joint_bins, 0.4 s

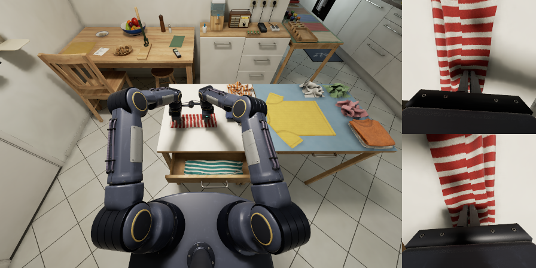R joints -11 80 8 45 -33 62 -61, 645 -31 838, 3 0 -100, 100 0 3, 4. L joints -3 69 2 59 -27 54 -70, 628 139 839, 3 -1 -100, -100 1 -3, 4. Torso joints 570. Base. Head 0 56. Camera 46 0 1572, 56 0 -83, 0 -100 0

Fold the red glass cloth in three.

128 130 128 126 128 128 128 16 129 130 128 127 128 127 128 16 128 128 128 128 128 128
